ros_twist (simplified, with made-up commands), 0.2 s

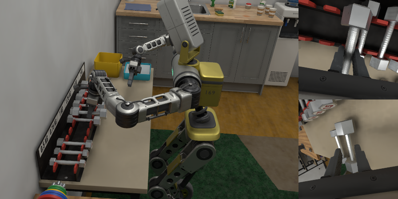R 337 -211 112, 17 68 -71, -2 -72 -69, 28. L 499 138 124, 24 -1 -97, 0 -100 1, 19. Base. Camera 223 1333 942, 0 -86 -52, -100 -3 5

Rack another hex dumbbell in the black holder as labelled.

right_twist: {linear: {x: -0.135, y: 0.034, z: -0.018}, angular: {x: 0.03, y: 0.01, z: -0.02}}
right_gripper: {position: 0.028}
left_twist: {linear: {x: 0.126, y: 0.081, z: -0.008}, angular: {x: 0.02, y: -0.02, z: -0.06}}
left_gripper: {position: 0.000}
cmd_vel: {linear: {x: 0.000, y: 0.000}, angular: {z: 0.00}}
